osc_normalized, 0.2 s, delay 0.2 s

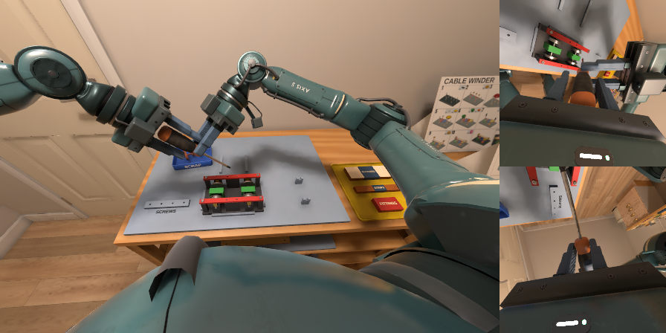R 431 -3 242, -27 73 -62, -96 -21 17, 26. L 428 19 256, -1 -65 -76, 2 -76 65, 50. Base. Head -18 47. Camera 105 -25 499, 65 -21 -73, -31 -95 0

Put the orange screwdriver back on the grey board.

[0.014, -0.066, -0.060, -0.023, 0.022, -0.020, 0.98, -0.002, 0.150, 0.170, 0.008, -0.002, -0.001, 0.09, 0.000, 0.000, 0.000, 0.000, 0.000]
